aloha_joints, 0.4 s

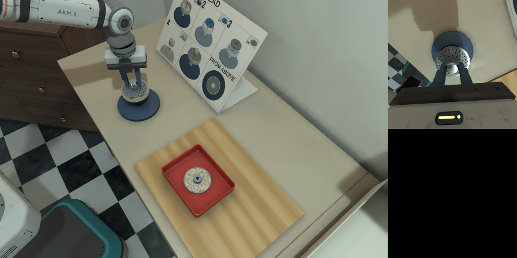R joints 7 29 93 0 58 130, 617 -70 118, 0 0 -100, 68 -73 0, 28. Torso joints 405. Camera 279 -572 709, 44 33 -83, 61 -79 1
[0.124, 0.510, 1.622, -0.001, 1.010, 2.267, 0.26, 0.405]

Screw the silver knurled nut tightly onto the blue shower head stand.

[0.124, 0.512, 1.623, -0.001, 1.008, 2.878, 0.00, 0.405]
